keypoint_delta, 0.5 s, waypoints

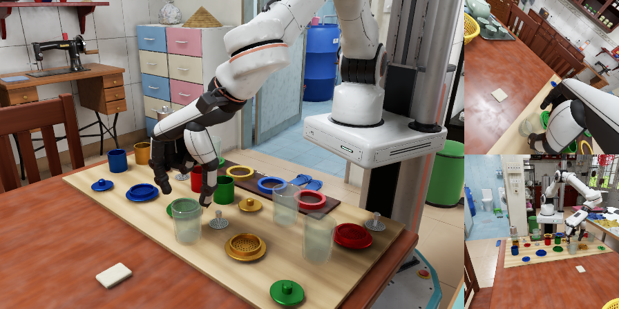R -90 321 602, 0 100 0, -86 0 51, 43, tips 22 22 177, 21 111 178, 9 62 105, -14 57 94, -31 56 84. Camera 1189, 0 38 92, 100 1 0

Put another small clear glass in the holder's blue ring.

R500506499502499496495499500t500500500i500500500m500500500r500500499l500500500
